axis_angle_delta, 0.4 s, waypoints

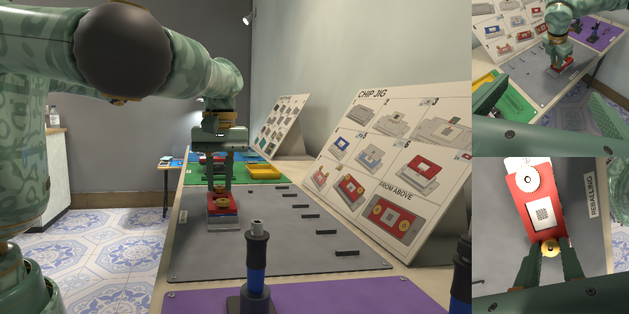R 495 -263 52, 0 0 -100, -93 36 0, 25. L 399 -8 280, 38 -78 -50, -93 -31 -21, 110. Camera 266 -801 220, 44 88 -18, 90 -44 2

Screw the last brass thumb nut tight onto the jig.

right position: 0.0 -0.1 0.0; rotation: 0.07 0.06 -1.00 1.6; gripper: 3.5
left position: 0.0 0.0 0.0; rotation: -0.25 -0.92 0.31 0.1
